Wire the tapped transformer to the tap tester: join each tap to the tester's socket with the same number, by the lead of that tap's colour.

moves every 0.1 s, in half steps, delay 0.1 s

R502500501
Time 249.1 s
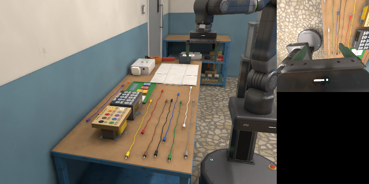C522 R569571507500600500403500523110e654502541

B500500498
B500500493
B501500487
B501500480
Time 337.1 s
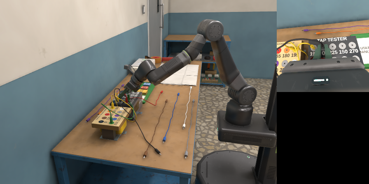C522 R470631551433573517526502597011e587542547

R504510501
R504496501
R506492501
hold
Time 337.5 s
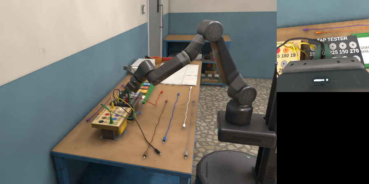C522 R470631551435574516526501597011e587542546

hold
hold
R504496501
hold
hold
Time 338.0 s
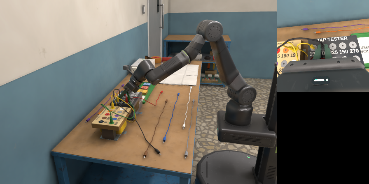C522 R470631551436575516526501597011e587542546

hold
R502498502
hold
hold
hold
R502498502500500500515
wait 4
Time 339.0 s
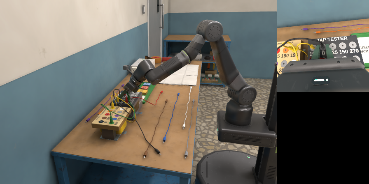C522 R470631551436575516526501597019e587542546

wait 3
R514484498
R526470495
R543452491
R557442489
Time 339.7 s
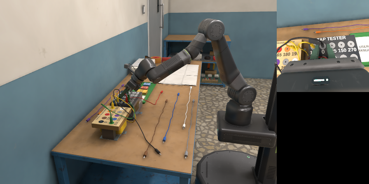C522 R472628550436575516526501597026e590540547

R572442493503496496500
R581452502507490489497
R584470514513484478500
R583486522518476469500
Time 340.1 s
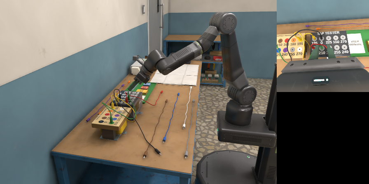C522 R486617549438576516523498597026e605533549

R578500529521470461500
R575506535523468459500
R571512539523468457500
R570514542525468457500
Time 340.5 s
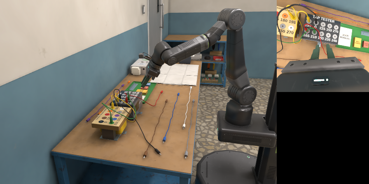C522 R503616554455588517499480598023e614529551

R568514544525468459500
R566516546525468459500
R564518546525468457500
R564518546525468457500
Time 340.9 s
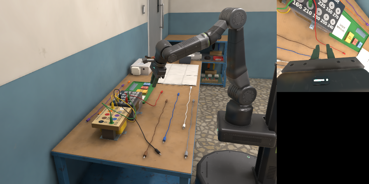C522 R516619562475594524472469591023e616529553

R565518548525468459500
R563518551525468459500
R559520551525468459500
R557520549523468459500
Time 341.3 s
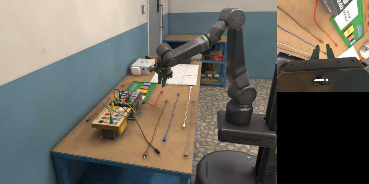C522 R532623574499591540438468571023e614529553

R557522549523468459500
R555522552525468459500
R553524552525468461500
R551528552524470463500
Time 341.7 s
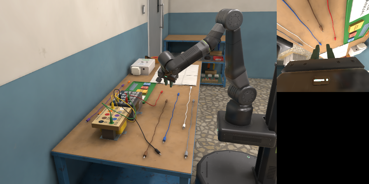C522 R544628585515580558415481548023e611530553

R551534554520474467500
R547542555515480474500
R543548551508488485500
R534548546503494494500
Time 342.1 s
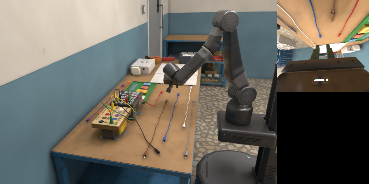C522 R554636596520566572404497529023e606532553

R522538533502498498500
R512524519
R505510507
hold
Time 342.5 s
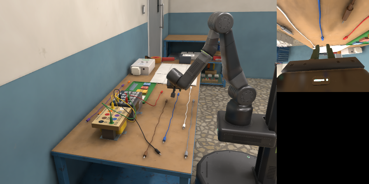C522 R559644604520564574403500526023e602534555

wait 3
R500500500
hold
R500500500
hold
hold
R504504514
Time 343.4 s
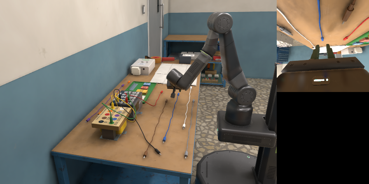C522 R559645604520564574403500526023e601534555

R509512527
R513524543
R514534551
R513542543
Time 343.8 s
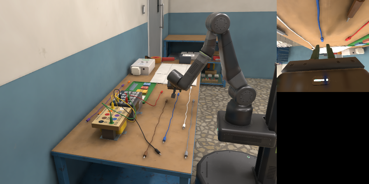C522 R561648611520564574404500526023e599535558

R509542527
R506532513
R503520506
R500510502
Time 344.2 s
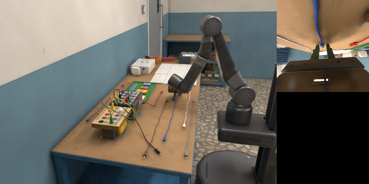C522 R563656616520564574404500526023e592538562

hold
R500504500500500500477
hold
hold
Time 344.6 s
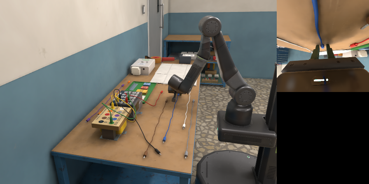C522 R563657616520564574404500526020e591539562

hold
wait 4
R500486500498502502500
R498466498497504504500
R489438491493508511500
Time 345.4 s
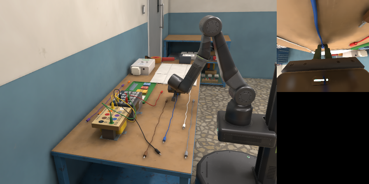C522 R562655616520564574404499527011e592538562

R480420482490514517500
R471414475483524528500
R462418470478530535500
R451424464476532537500
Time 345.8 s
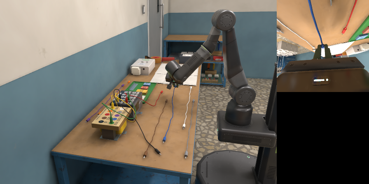C522 R557638612518575564410487541011e607531561

R444432459477534539500
R438438455477534539500
R432442454477532539500
R428448453477532541500
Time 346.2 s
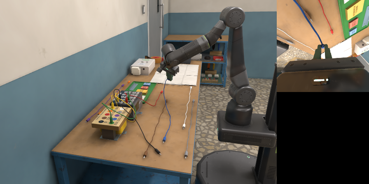C522 R544624603508588546429472565011e618528560

R425452451477534541500
R423456449477534539500
R419460448477532539500
R417464448477532541500
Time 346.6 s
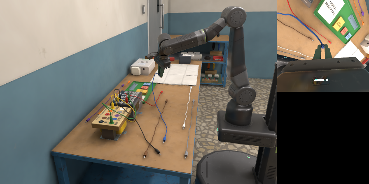C522 R527614592490595531457468585011e619528559

R417468446475532541500
R415474446475532541500
R413478446477534541500
R411484447477534541500
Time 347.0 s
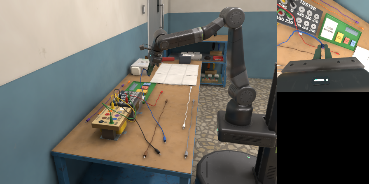C522 R509607580467593519489476596011e616529558

R411490449477532541500
R411500449477530539500
R413512448480528535500
R417530452485520528500
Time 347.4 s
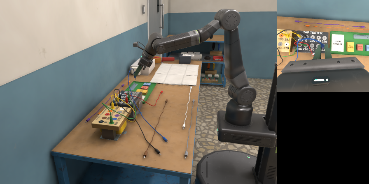C522 R489606569446583515517494598011e610531556

R424546457490512519500
R441558467495506509500
R461564479
R481556490
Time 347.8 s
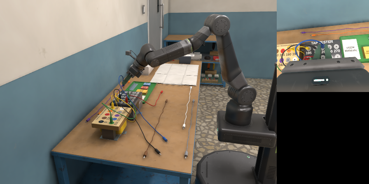C522 R474616560439578515526502596011e597536552

R494544497
R500528500
R502514500
R502506502
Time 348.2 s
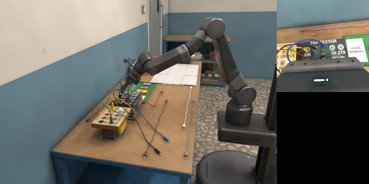C522 R472625559438577515526502597011e591539550

hold
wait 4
R504496500
hold
hold
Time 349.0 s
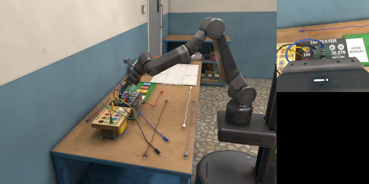C522 R472625560438577515526502597011e591540550

hold
R502502502502500502500
R502506500504500501500
R502510500
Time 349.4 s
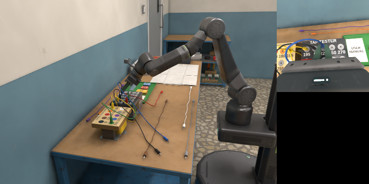C522 R472626560438577516526501597011e591540550

R502514500
R502516502
R502518502
R502522500
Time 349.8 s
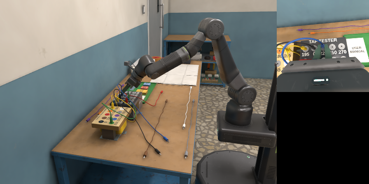C522 R472629559438577516526500597011e589540550

R502526500
R502528500
R502534500
R502530500
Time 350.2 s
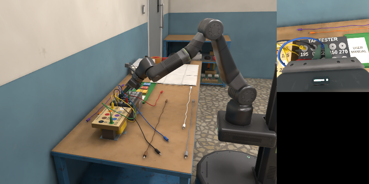C522 R472631560436575517526500597011e588541550

R502524500
R502510500
R502496500
R502494500500500496500
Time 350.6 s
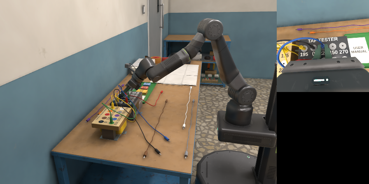C522 R472631560437576517526500597011e588541550

hold
hold
R504494500500500500515
hold
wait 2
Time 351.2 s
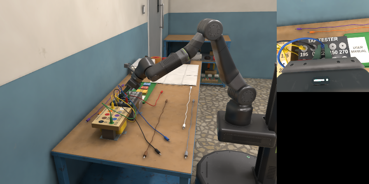C522 R472631560438577517526500597011e588541550

hold
hold
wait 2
R510486499
R522474495
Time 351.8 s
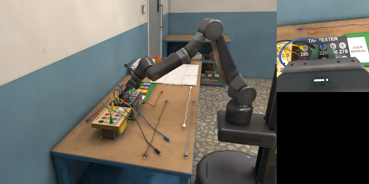C522 R472631559438577517526500597026e588541550

R537454491
R549440490
R555426489
R552424496500500500503
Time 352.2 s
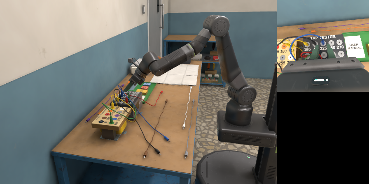C522 R478624558438577517526500597026e597536550

R536428518503496496500
R519440542507490489500
R502460566514482480500
R494480583521474473500
